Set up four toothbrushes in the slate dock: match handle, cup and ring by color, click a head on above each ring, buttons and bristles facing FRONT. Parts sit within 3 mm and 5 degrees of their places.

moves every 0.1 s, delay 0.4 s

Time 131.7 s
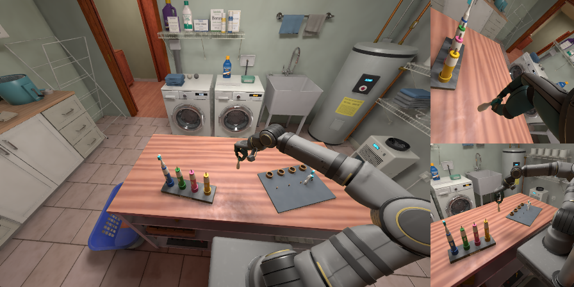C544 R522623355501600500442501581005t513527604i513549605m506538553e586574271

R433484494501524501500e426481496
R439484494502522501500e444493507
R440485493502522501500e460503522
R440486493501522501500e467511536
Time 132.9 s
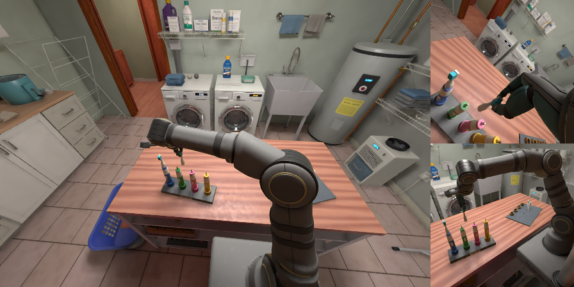C543 R463607352499600500515500599005t513527604i513549605m506538553e535557289

hold
hold
hold
hold
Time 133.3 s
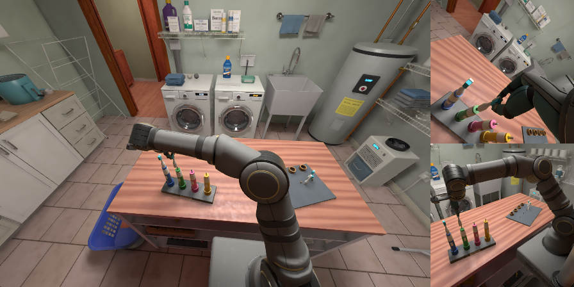C543 R457609351500600500523500597005t513527604i513549605m506538553e526562294

R502499501
R503499501500500501500
hold
R502499500
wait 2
R501500501501500499500
R502501501
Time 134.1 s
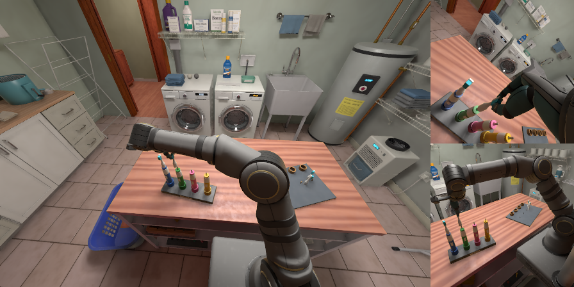C543 R457609351500600500523500597005t513527604i513549605m506538553e526562294

R502502502502500498500
R503503502501500499500
R503504502
R504506502
R504508502
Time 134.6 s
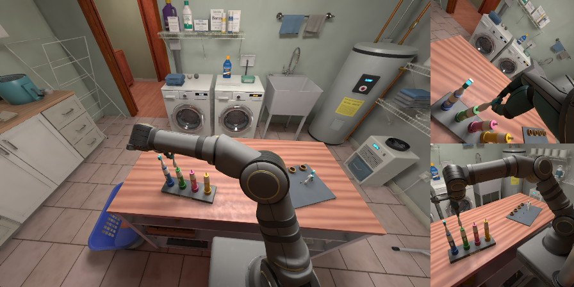C543 R457609351500600501523499597005t513527604i513549605m506538553e526562293

R503510502
R502511501
R501511500
R501508500
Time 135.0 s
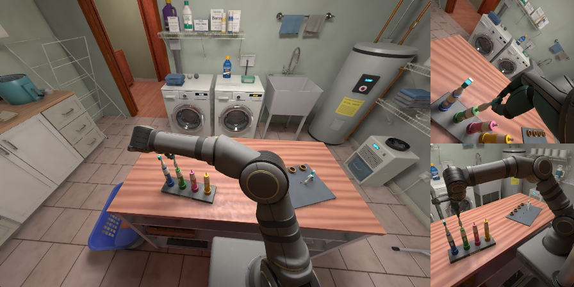C543 R457610351501600502523498597005t513527604i513549605m506538553e526562294

hold
R501504500
hold
hold
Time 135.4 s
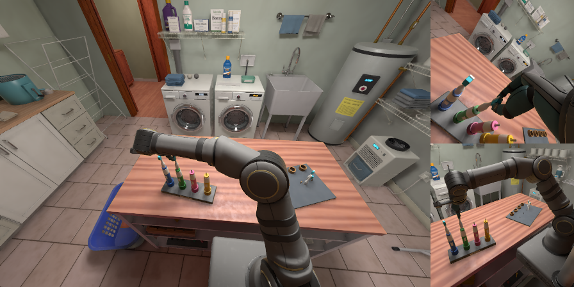C543 R458613352501600502523498597005t513527604i513549605m506538553e526562294

hold
Rt501505499i501494498
Rt500502500i500498500
Rt500499500i500501500
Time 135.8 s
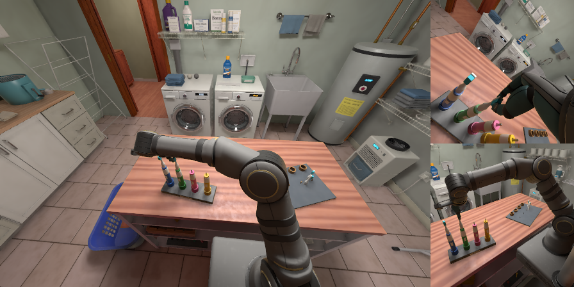C543 R458615352501600502523498597005t513527604i513549605m506538553e526562294

Rt500499500i500501500
Rt500498500i500502500
Rt500498500i500503500
Rt500496500i499504500
Rt500497500i499505500m500499502
Rt500499500i500504500m500500504
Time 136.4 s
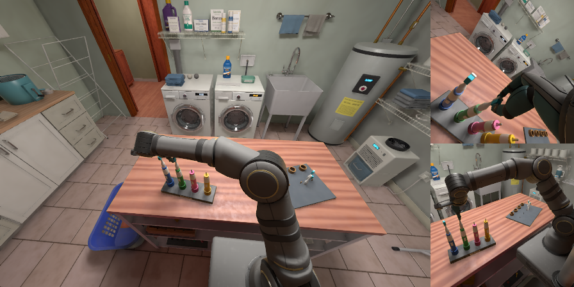C543 R458615352501600502523498597007t513525604i513551606m506538553e526562294

Rm500499507
R501498501
R501493500t500499501m499501503
R501488500m499500502
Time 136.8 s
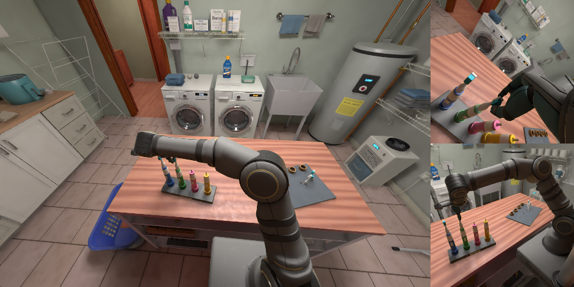C543 R458615352501600502523498597013t513522604i512556606m506537554e526562294

R501484499
R501483498499500500500m500499503
R500487494m500500502
R499492491498500501500
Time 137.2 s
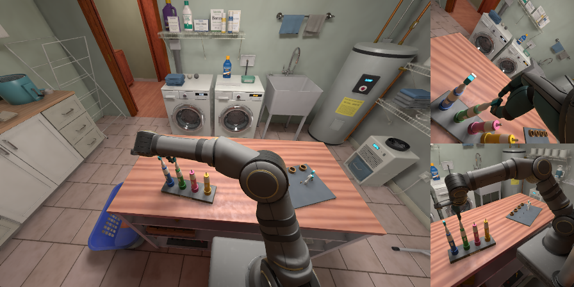C543 R458614352501600502523498597014t512521604i513557606m505537560e526562294

R499497490
R500499491
R500502495
R501504498
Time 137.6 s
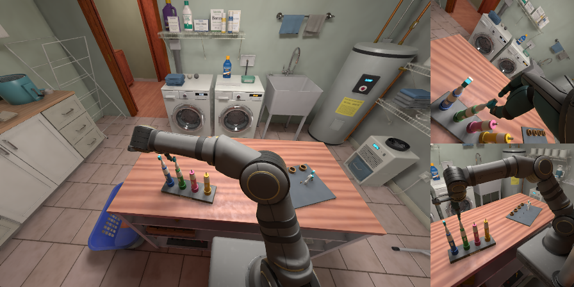C543 R457610351501600501523499597014t512521605i513558606m505536562e526561293

R501508499
R502511500
R502513500e502503505
R501515500
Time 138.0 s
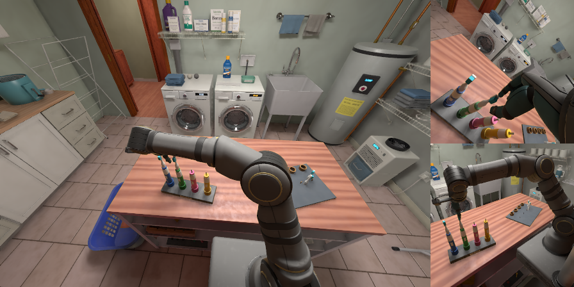C543 R457610348500600500523500597014t512521605i513558606m505536562e526561292

R501515501i499502500
hold
R501510500i499503501
Ri499504502
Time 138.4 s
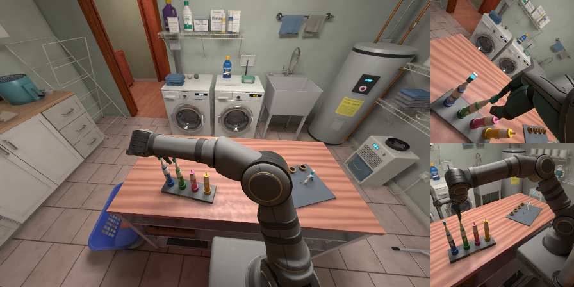C544 R453615346500600501523499597013t512521605i513556605m505536562e523564290

Ri499505502
hold
Ri499505501
hold
R501510501497500500500i500505501
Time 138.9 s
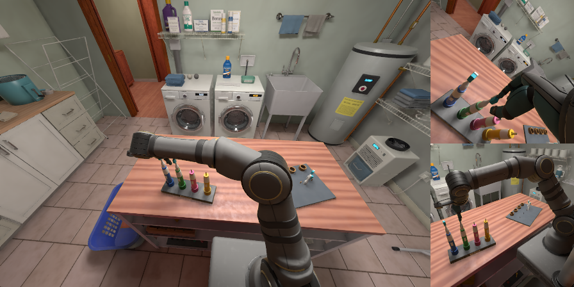C543 R454615346500600502522498598013t512521605i513555605m505536562e525563293

hold
R501508501i500505502
R504500502499500500500
R509492504
R523495511500501500500
R537501518500502500500i499501500
R553512524500503500500i500497499
